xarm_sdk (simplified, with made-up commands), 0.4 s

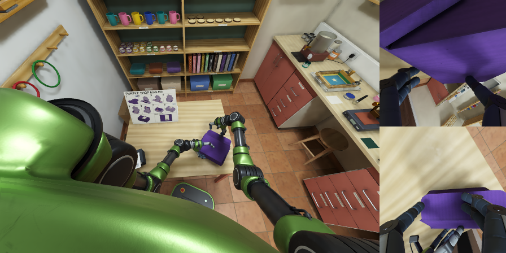R 591 13 960, -4 9 -99, -16 -98 -9, 71, tips 0 -44 145, 12 43 147, -12 43 147. L 438 17 894, 11 -74 -66, 72 -40 57, 87, tips 0 53 145, 12 -52 147, -12 -52 146. Base. Camera 96 26 1812, 46 19 -86, 38 -93 0
right.set_servo_cartesian([591.2, 13.5, 960.0, -175.1, 3.1, -8.9])
right.set_gripper_position(476)
right.move_thumb(0.0, -44.3, 145.4)
right.move_index(11.5, 43.3, 146.6)
right.move_middle(-11.5, 43.5, 147.1)
left.set_servo_cartesian([437.7, 17.4, 894.0, 139.5, 29.2, 38.5])
left.set_gripper_position(590)
left.move_thumb(0.0, 52.8, 145.5)
left.move_index(11.5, -51.8, 146.8)
left.move_middle(-11.5, -51.7, 146.5)
base.move(0.0, 0.0, 0.0)

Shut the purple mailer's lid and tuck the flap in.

right.set_servo_cartesian([629.1, 18.3, 943.8, -175.1, 2.9, -8.9])
right.set_gripper_position(479)
right.move_thumb(0.0, -44.5, 145.4)
right.move_index(11.5, 42.8, 146.9)
right.move_middle(-11.5, 43.1, 146.5)
left.set_servo_cartesian([438.0, 17.0, 893.4, 139.5, 29.3, 38.6])
left.set_gripper_position(591)
left.move_index(11.5, -52.1, 146.8)
left.move_middle(-11.5, -52.0, 146.7)
base.move(0.1, -0.1, 0.0)
